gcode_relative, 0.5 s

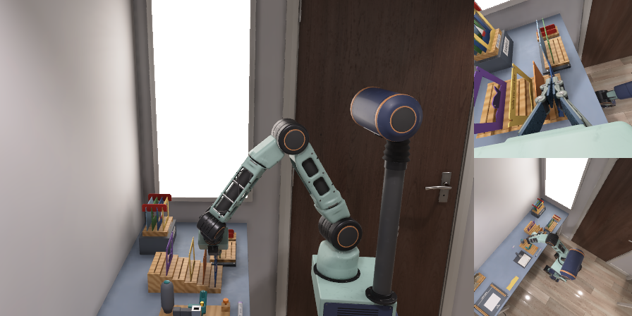R 441 -94 125, 5 -73 -68, -100 -7 0, 1. Base. Camera 259 1279 850, 8 -96 -27, -100 -8 1

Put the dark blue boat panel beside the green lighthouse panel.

G91 G1 X0.0 Y-2.0 Z42.2 A0.0 B0.0 C0.0 S0.0
